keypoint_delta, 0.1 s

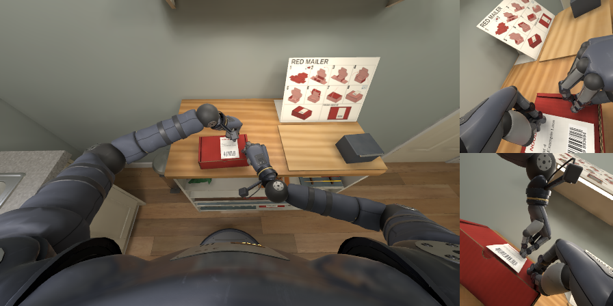R 65 539 358, -23 71 67, -23 -71 67, 0, tips 14 44 122, 24 48 125, 5 51 125, -10 42 59, -21 41 53. L 16 534 422, 0 100 1, -71 0 -70, 0, tips 13 -46 118, 24 -45 124, 2 -49 125, -10 -42 59, -21 -41 53. Base. Head 0 57. Camera 1496, 0 84 54, 100 0 0

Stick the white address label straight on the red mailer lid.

R500502501501500501501500501t501505498i500500499m500497499r500501498l500501498 L501505483500500498500500498t496504501i502496501m499497502r500501501l500500501 B500500500
